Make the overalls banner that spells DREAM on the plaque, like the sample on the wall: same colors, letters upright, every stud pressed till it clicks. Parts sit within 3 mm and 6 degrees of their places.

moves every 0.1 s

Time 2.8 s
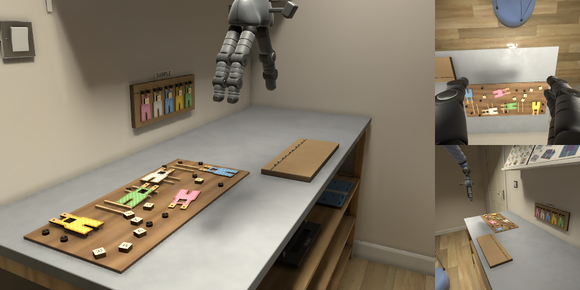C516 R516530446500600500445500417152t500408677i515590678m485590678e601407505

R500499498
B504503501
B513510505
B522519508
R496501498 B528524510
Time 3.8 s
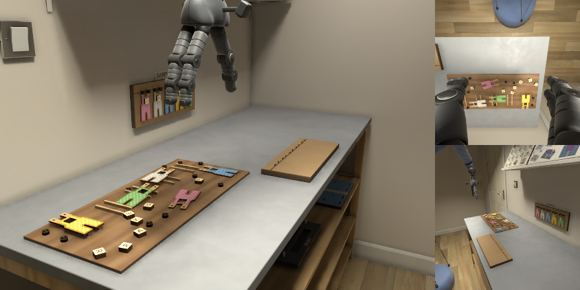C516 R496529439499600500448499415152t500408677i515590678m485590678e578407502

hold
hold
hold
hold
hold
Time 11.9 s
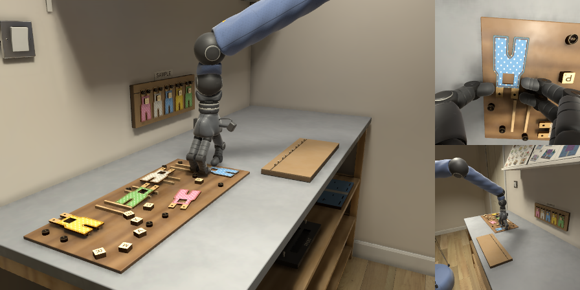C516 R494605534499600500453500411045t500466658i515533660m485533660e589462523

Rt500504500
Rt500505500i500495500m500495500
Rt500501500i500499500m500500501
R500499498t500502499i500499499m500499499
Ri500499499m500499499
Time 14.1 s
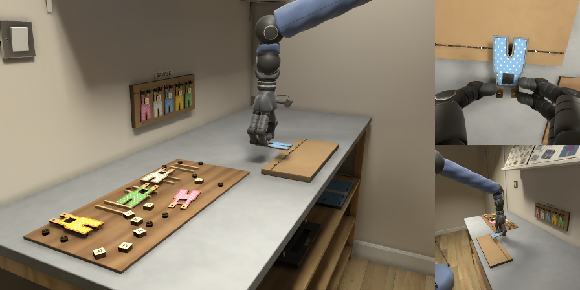C516 R542592565499600500454500411036t500470658i515528660m485528660e634456537

R547503529
R537507522
R521510513
R508512505
R502508500
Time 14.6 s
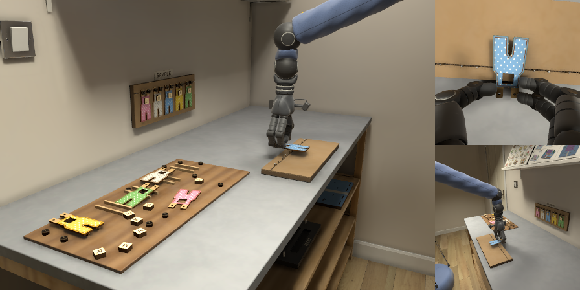C516 R556598574499600500454500411036t500470658i515528660m485528660e647461539

hold
hold
hold
hold
hold
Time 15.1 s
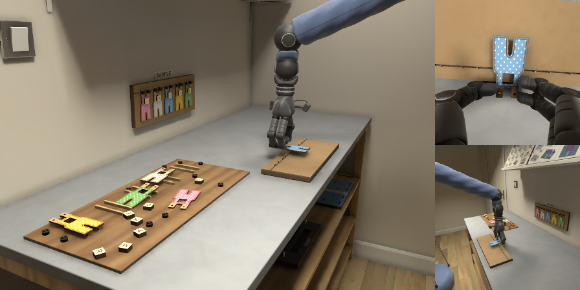C516 R556598574499600500453500412036t500470658i515528660m485528660e647461539

R499497498
R499496497
hold
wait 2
R501498498
R503498498
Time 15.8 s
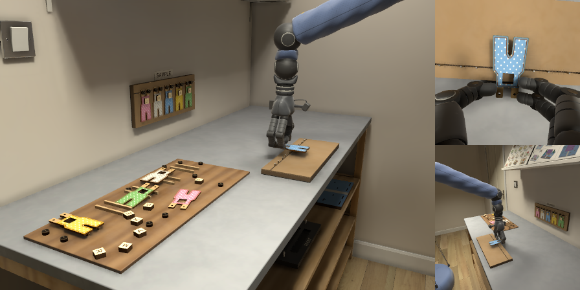C516 R555598574499600500453500412036t500470658i515528660m485528660e647461539

R505498497499500500500
R506499496
R506499496
R506498497
R506498497500500501500
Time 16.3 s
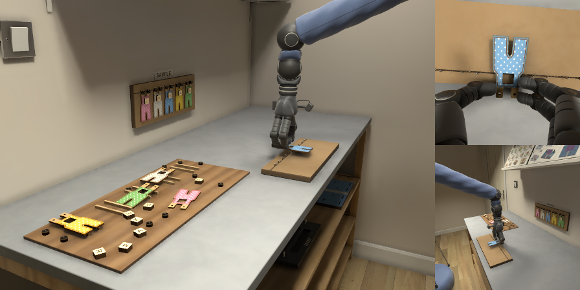C516 R558598572499600499453499411036t500470658i515528660m485528660e650461539

R506498497
R506499497
R505499497
R506499497499500500500
R506498497
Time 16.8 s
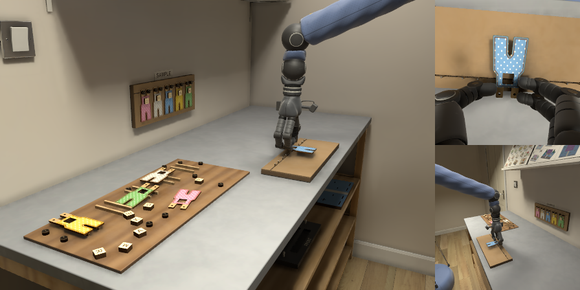C516 R561598572498600499454498411036t500470658i515528660m485528660e654461539

R506498496
R506498496
R506499497500500501500
R506499497
R506499497
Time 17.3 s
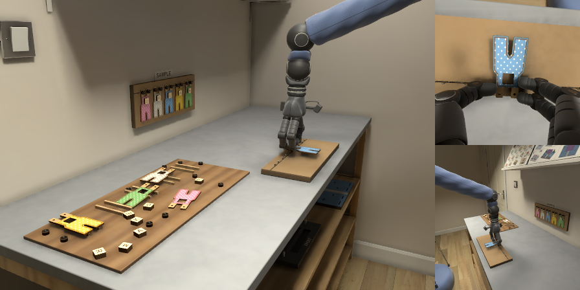C516 R564598570497600498454497411036t500470658i515528660m485528660e658462539

R505499497499499500500
R506499497
R505500497
R502502498
R501503498
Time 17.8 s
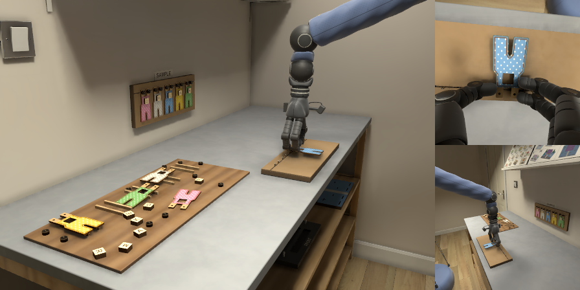C516 R566599570497600497454496411036t500470658i515528660m485528660e660462539

R500503499
R500503499e495502501
R501503499e495500501
R501501499
R500499498
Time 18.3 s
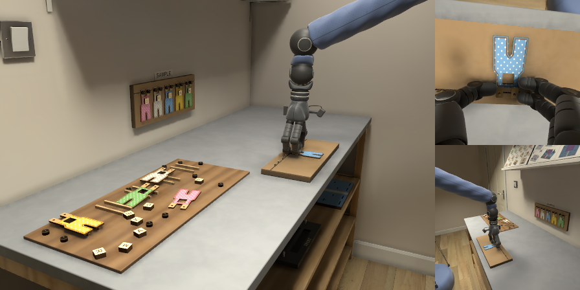C516 R566602570497600497454496411036t500470658i515528660m485528660e659462539

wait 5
R501498499
hold
hold
hold
Rt500502499i500498499m500498499
R500497499t500499500i500499500m500499500
Rt500498500i500502500m500502500
R500495499t500499500i500501500m500501500
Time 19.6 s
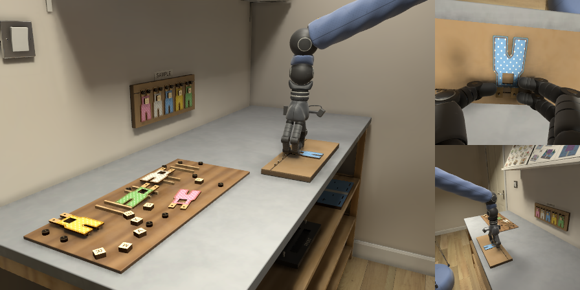C516 R566602570497600497454496411037t500469658i515528660m485528660e659462539

R500489498t500496500i500505500m500505500
R498482495
R487480483500496500500
R474481469500491500500
R463487458501485500500m500501500e470493500
